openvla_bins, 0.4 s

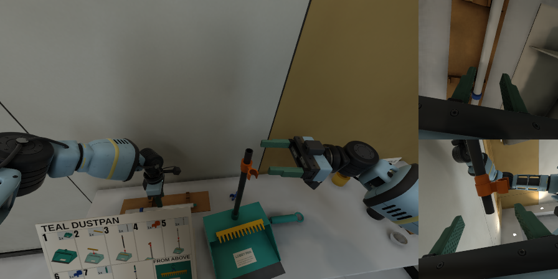R 151 42 424, -100 -3 2, -4 66 -75, 82. L -201 247 693, 2 84 54, 11 54 -83, 40. Base. Head 0 41. Camera 739, 0 -75 -66

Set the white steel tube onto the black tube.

128 128 128 128 128 128 189 127 158 153 127 127 129 93 128 128 128 128 128
